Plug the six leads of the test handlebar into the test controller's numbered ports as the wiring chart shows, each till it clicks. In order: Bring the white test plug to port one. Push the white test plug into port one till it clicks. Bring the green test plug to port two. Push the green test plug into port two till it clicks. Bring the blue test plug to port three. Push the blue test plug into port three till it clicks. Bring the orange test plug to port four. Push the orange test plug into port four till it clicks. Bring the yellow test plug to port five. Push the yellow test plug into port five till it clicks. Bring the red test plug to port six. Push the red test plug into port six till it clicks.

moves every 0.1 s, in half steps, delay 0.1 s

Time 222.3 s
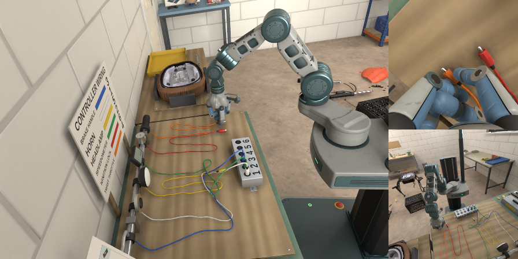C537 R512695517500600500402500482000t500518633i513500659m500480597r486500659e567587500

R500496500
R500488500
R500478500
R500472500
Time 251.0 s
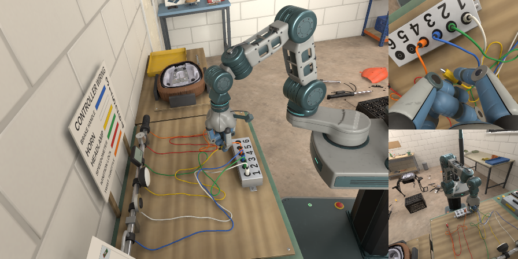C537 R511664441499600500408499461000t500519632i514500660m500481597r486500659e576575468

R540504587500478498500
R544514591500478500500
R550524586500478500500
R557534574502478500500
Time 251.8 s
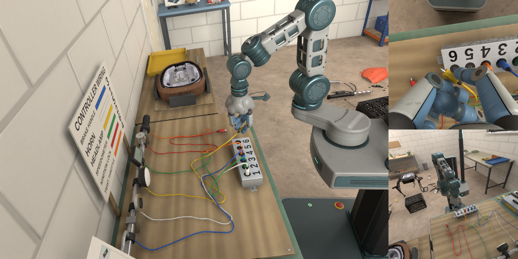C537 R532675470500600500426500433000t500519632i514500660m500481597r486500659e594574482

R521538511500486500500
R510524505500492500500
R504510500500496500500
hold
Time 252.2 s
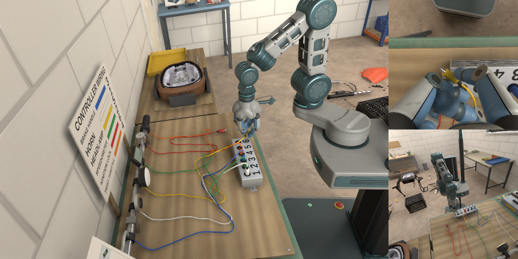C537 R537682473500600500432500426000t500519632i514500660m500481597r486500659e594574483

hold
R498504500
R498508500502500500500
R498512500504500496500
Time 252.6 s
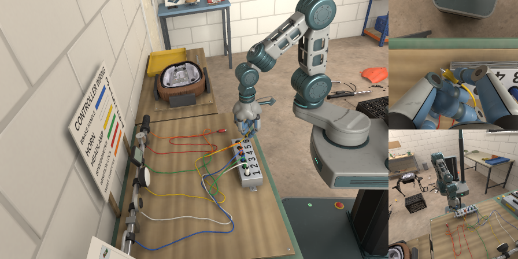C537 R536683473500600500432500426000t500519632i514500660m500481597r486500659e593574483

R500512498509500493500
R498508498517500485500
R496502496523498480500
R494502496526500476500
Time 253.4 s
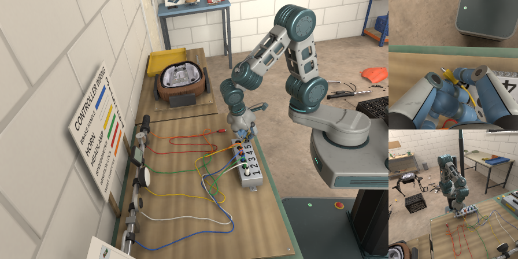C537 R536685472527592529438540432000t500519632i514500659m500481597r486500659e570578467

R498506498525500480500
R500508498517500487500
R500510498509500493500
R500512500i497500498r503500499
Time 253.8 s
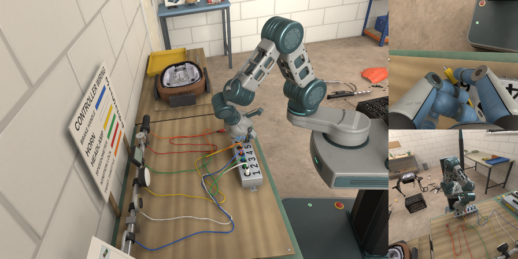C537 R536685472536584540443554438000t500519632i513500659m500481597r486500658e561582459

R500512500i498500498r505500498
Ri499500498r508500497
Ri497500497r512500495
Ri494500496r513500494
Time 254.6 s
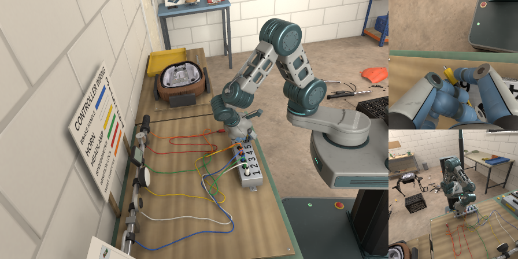C537 R536686472537584540444555438000t500519632i515500658m500481597r486500659e560582459

R502494500
R502496500i491500497r514500492
Ri487500494
hold
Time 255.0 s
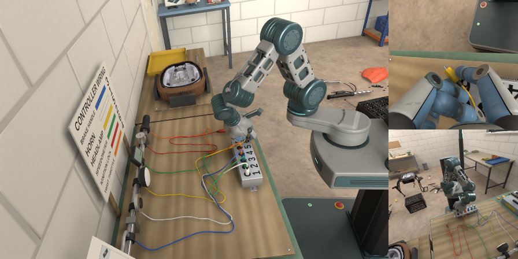C537 R536685472537584540444554438000t500519632i518500661m500481597r489500657e561582459

hold
Rr506500498
Ri486500493r508500497
Rr508500498
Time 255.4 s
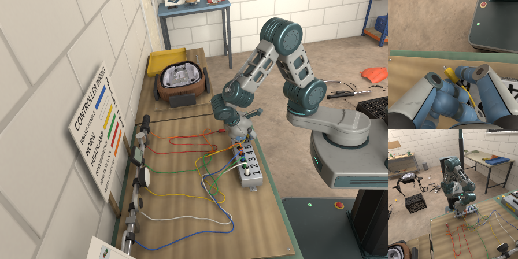C537 R536685472537584540444554438000t500519632i516500660m500481597r487500658e561582459

hold
Ri487500494r512500495
Rr514500493
hold
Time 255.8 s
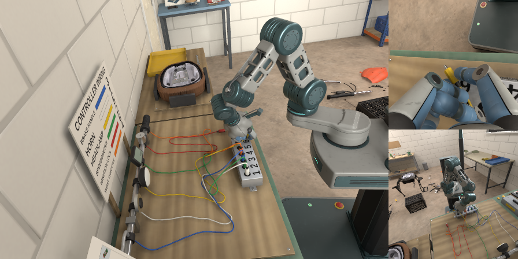C537 R536685472537584540444554438000t500519632i515500659m500481597r486500660e561582459

hold
hold
R500496500
R500492500
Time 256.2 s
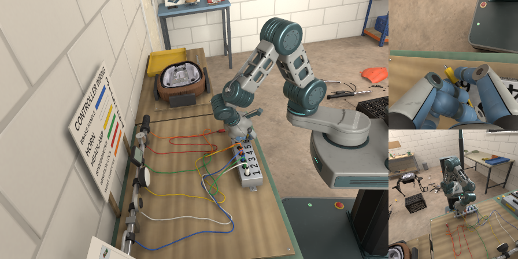C537 R536685472537584540444554438000t500519632i516500660m500481597r487500660e561582459

R500484500496498502500
R500476502488494505500
R498470504475490508500
R496466506463486512500
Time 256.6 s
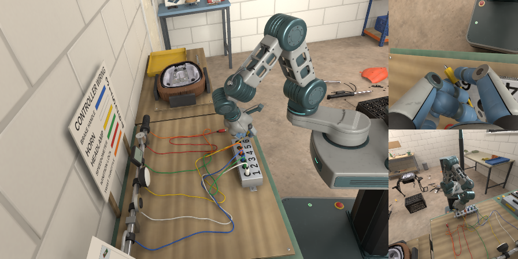C537 R535681472532589534445546431000t500519632i516500660m500481597r487500660e567578465

R495466508455484515500
R495466508451482517500
R494470504451480517500
R490474501451480517500
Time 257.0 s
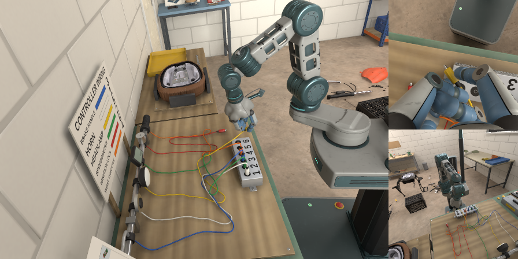C537 R534674472518598506452514414000t500519632i516500660m500481597r487500660e584574478

R484482495449482517500e531502552
R481490491447482516500
R479496489447480516500
R477498484449480517500
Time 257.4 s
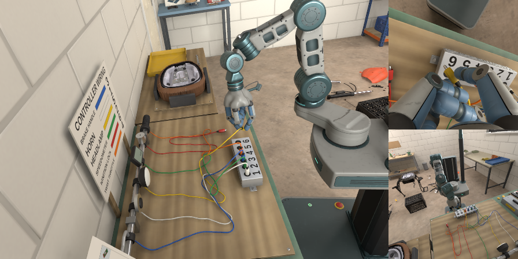C537 R530671469508596473465477409000t500519632i516500660m500481597r487500660e587575488

R479502485449482517500
R485508487447482516500
R491514487447482516500
R495520488447482518500
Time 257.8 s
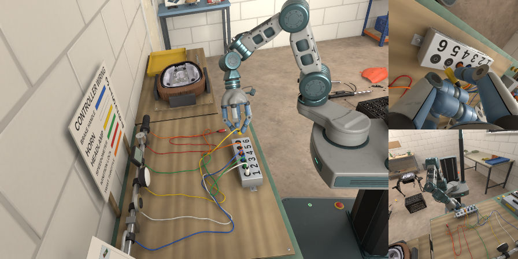C537 R527672465503581442482443420000t500519632i516500660m500481597r487500660e578580498

R499524488449482519500
R501526488451482517500
R499524488461486513500
R499522488471490508500
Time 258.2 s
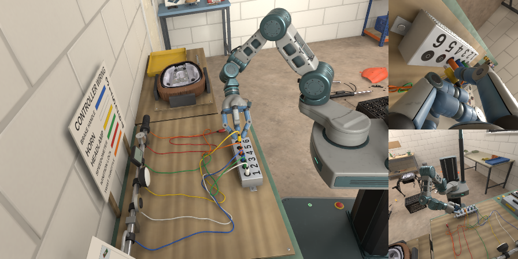C537 R526676462503561420498420439000t500519632i516500660m500481597r487500659e569589508

R501516490484494505500
R500512496
R502506498
hold
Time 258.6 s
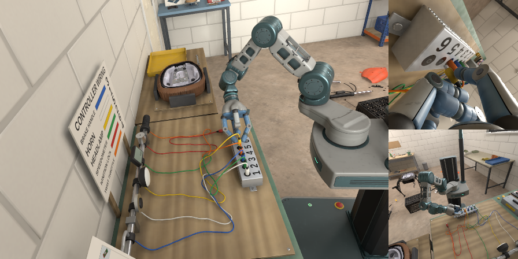C537 R526679461504552415503415448000t500519632i516500660m500481597r487500659e563596514

hold
hold
R500504500
R498506500
R498508500
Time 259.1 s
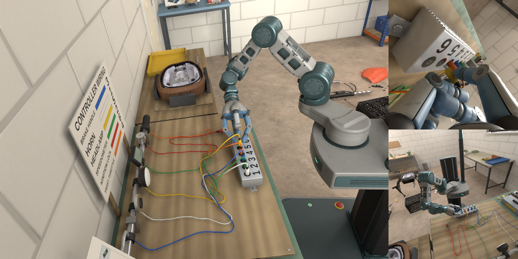C537 R526680461504553415503415448000t500519632i516500660m500481597r487500659e562596514

R498510500
R500510500
R500508500
R500506500
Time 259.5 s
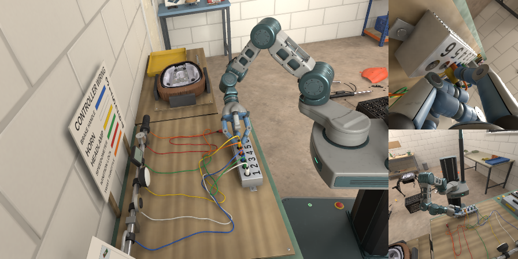C537 R526681461504552415503415448000t500519632i516500660m500481597r487500659e562598514

R500508500
R500510500
R500510498
R498510498
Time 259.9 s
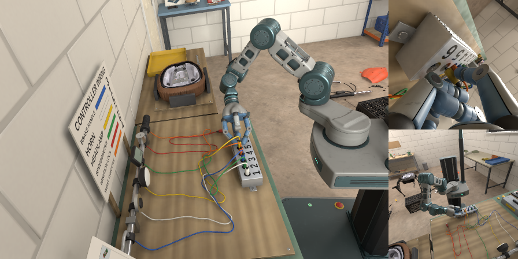C537 R526682461504552415503415448000t500519632i515500660m500481597r487500659e561598514

R498508496
R500506496
hold
Rr508500495
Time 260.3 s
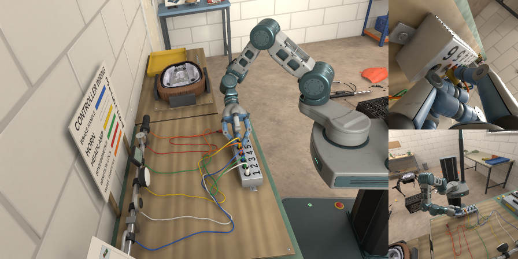C537 R526683460504552415503415448000t500519632i515500660m500481597r487500659e561598514

Rr510500494
Rr513500493
hold
Rr514500492
Ri504500500r500500498
Ri506500500r494500500
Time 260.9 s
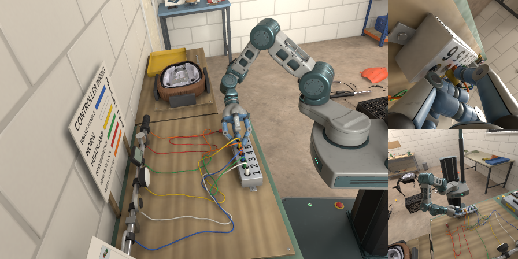C537 R526683460504552415503415448000t500519632i515500659m500481597r487500658e561598514

Ri506500500
Ri505500500r493500501
R500500498i500500499r496500500
Rr499500500
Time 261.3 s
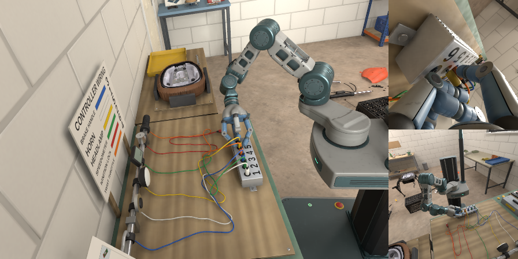C537 R526683460504553415503415448000t500519632i522500659m500481597r481500659e561598514

Rr500500499
Ri499500499
hold
Ri500500499
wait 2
R500494500
R500488500
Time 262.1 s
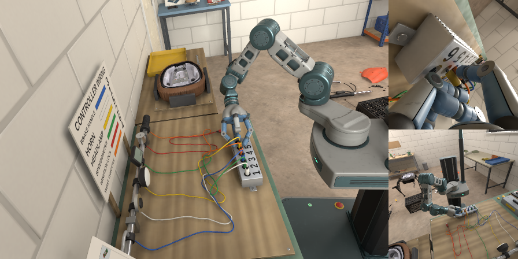C537 R526683460504553415503415447000t500519632i520500658m500481597r480500658e561598514

R502482498
R502480498
R500482498
R500486498
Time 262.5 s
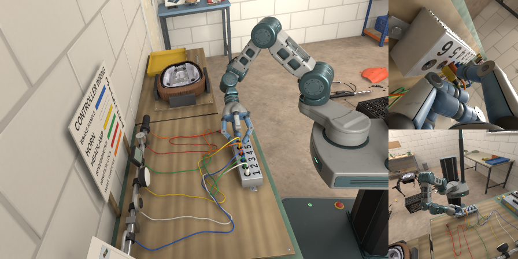C537 R527680460504553415502415447000t500519632i520500657m500481597r480500658e563596513

R500492500
R500496500
hold
hold
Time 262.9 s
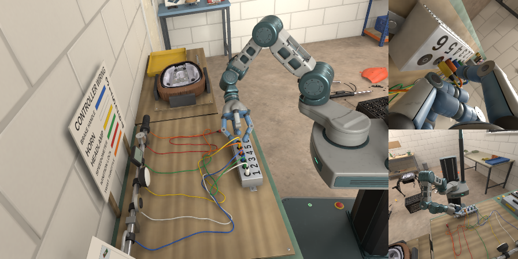C537 R526678459504553415503415447000t500519632i520500657m500481597r480500658e563595513

hold
Ri494500500r506500500
hold
Ri494500500r506500500
Ri493500499r507500499
Ri493500498r507500498
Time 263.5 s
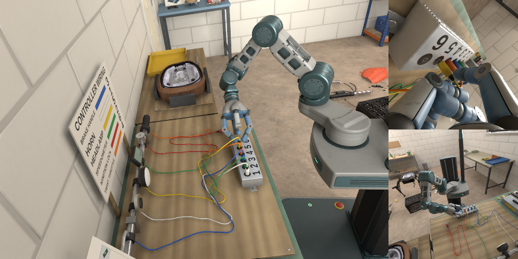C537 R526678459504553415503415447000t500519632i514500658m500481597r486500658e563595513

Ri494500499
Ri494500498r506500498
Ri491500497r509500497
Ri490500496
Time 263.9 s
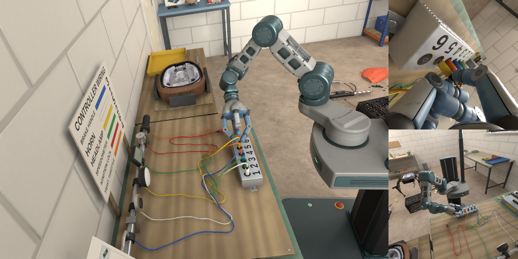C537 R526678459504553415503415447000t500519632i510500657m500481597r489500657e563595513

Ri489500495r510500496
Ri487500493r512500494
Rr514500493
hold
R500502500
R500506500
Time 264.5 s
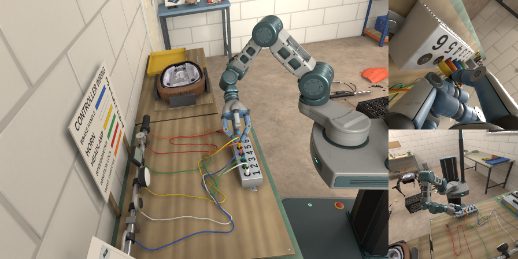C537 R526678459504553415503415448000t500519632i510500658m500481597r490500658e563595513

R500508500
R500512500502502500500
R500516502
R500520502
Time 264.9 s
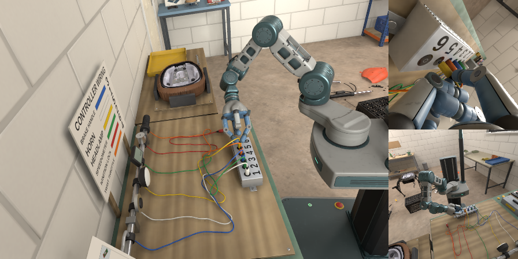C537 R527679459504553415503415448000t500519632i510500658m500481597r490500658e563595513

R498522504i495500496r505500496
R498520502i495500496
R498520502i493500496r506500496
Ri491500495r510500495
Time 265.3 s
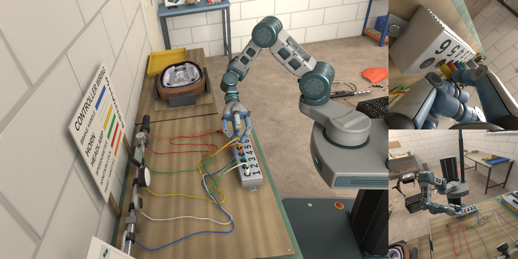C537 R527681460503552415503415448000t500519632i510500657m500481597r489500657e562597513

Ri489500494r513500493
Ri490500495r512500494
hold
Ri506500500r494500500
hold
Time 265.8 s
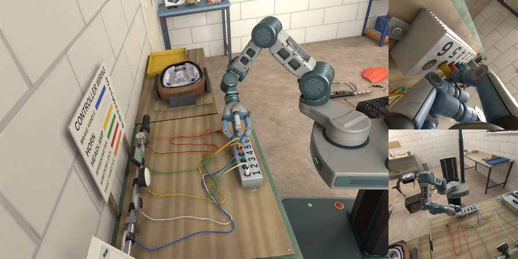C537 R527681460503553415503415448000t500519632i511500656m500481597r489500657e562597513

Ri506500500r494500500
Ri506500500r494500500
Ri506500499r494500499
Ri506500499r497500500
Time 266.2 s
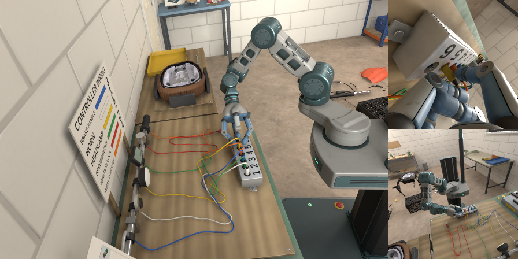C537 R526682460504553415502415447000t500519632i519500656m500481597r481500657e562597513

Ri503500500
Ri500500501
Rr500500501
Ri498500501
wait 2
R500498506
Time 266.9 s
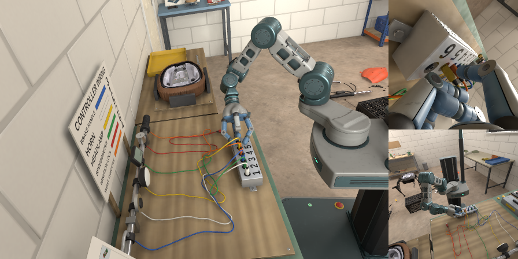C537 R526682460504553415502415447000t500519632i520500657m500481597r480500658e562597513

R499494512
R499486522502502498500
R498476528504506496500
R498466530509514493500
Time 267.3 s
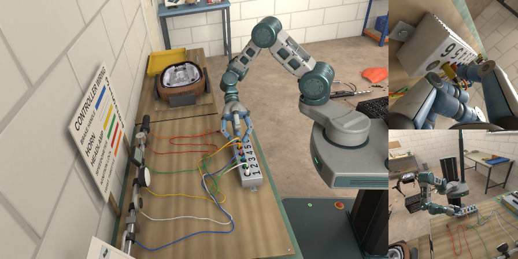C537 R526680462503554416502416446000t500519632i520500657m500481597r480500658e563596514

R496462530513524489500
R492460528519532483500
R486464531523540480500
R479474537524542478500
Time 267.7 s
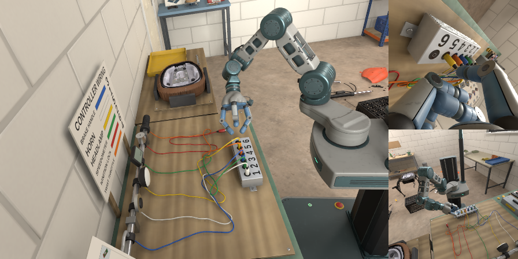C537 R525672470493563423482423439000t500519632i520500657m500481597r480500658e575585510

R473486544524544478500
R467494550526544478500
R466496552526542478500
R466496554526542478500
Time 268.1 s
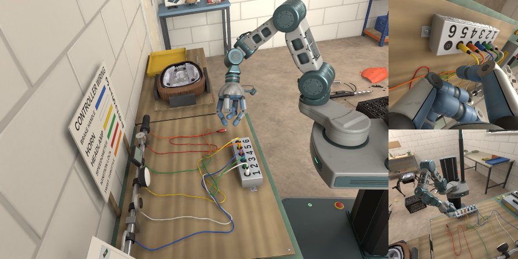C537 R520670478483576437454437437000t500519632i520500657m500481597r480500658e581581505

R464496554526542478500
R464496552528544478500
R465498550528544476500
R465504546528542476500
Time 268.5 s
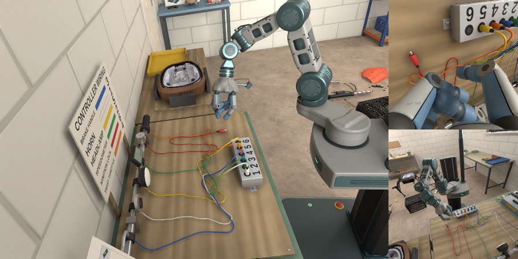C537 R512669492481590460423461449000t500519632i520500657m500481597r480500658e581578498

R467510540528542478500
R478524527528542478500
R487536513528542478500
R492544503526542478500
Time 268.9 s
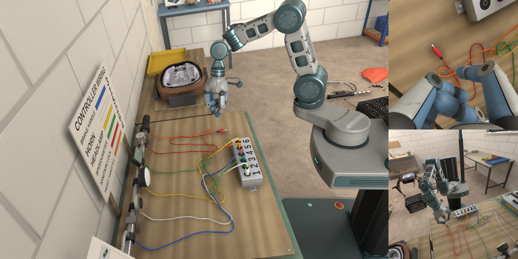C537 R506673500488598482406483471000t500519632i520500657m500481597r480500658e574578492

R494544498523538480500
R498536496519528485500
R498526496515516491500
R500514496508508495500
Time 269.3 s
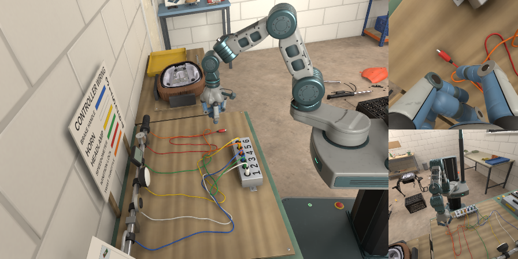C537 R505680500498600497400497492000t500519632i520500657m500481597r480500658e568580487

hold
hold
hold
R504508500500496500500
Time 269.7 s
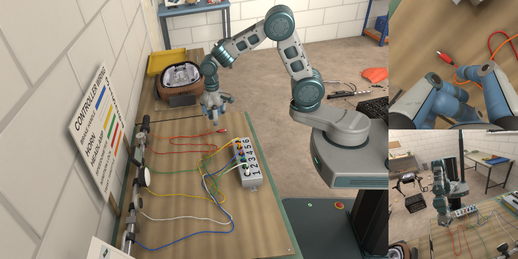C537 R506682500500600500400500496000t500519632i520500657m500481597r480500658e566580486

R508518501
R512530501500492500500
R514538499500490500500
R518542499500490500500
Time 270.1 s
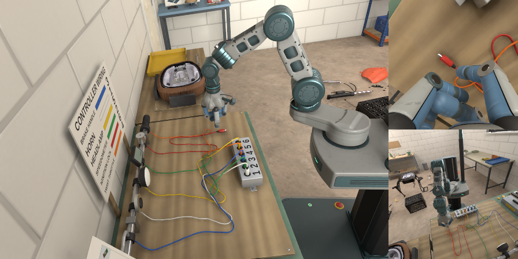C537 R507686500500600500400500491000t500519632i520500657m500481597r480500658e565581486

R516538501500492502500
R512528501
R506520500
R504514500
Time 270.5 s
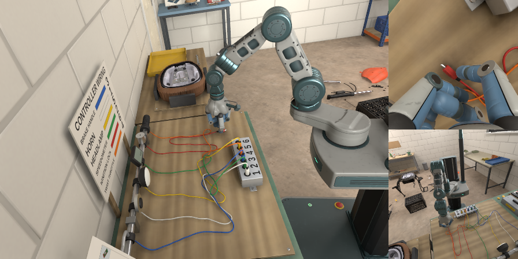C537 R510694500499600500401500487000t500519632i520500657m500481597r480500658e564582487

R502510500
hold
R500500500
hold
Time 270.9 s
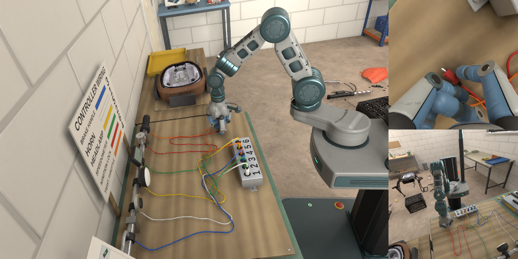C537 R511695500499600500401499487000t500519632i520500657m500481597r480500658e563582488

hold
Ri494500500r506500500
hold
Ri494500500r506500500
Ri495500500r505500500
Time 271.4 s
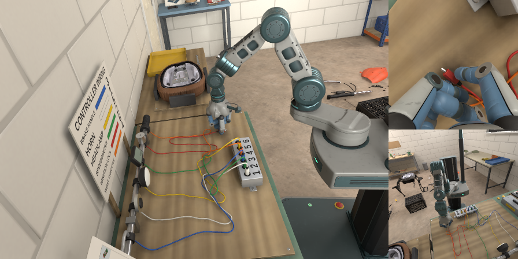C537 R511695500499600500401499487000t500519632i515500657m500481597r484500658e563582488

Ri494500500r506500500
Rr507500499
Ri494500499r508500498
Ri491500498r511500496
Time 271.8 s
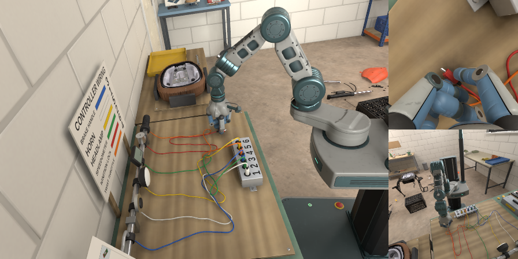C537 R511695500499600500401499487000t500519632i514500659m500481597r486500660e563582488

Ri490500496r513500493
Ri488500494r512500494
hold
hold
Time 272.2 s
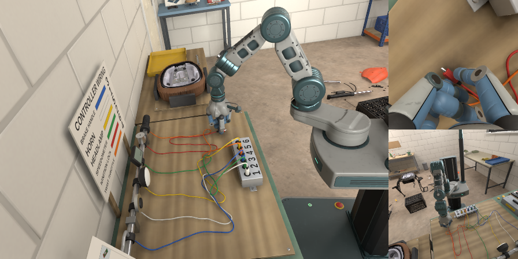C537 R511695500499600500401499487000t500519632i513500659m500481597r486500659e563582488

R500500500
R500496500
R500486500
R500476500
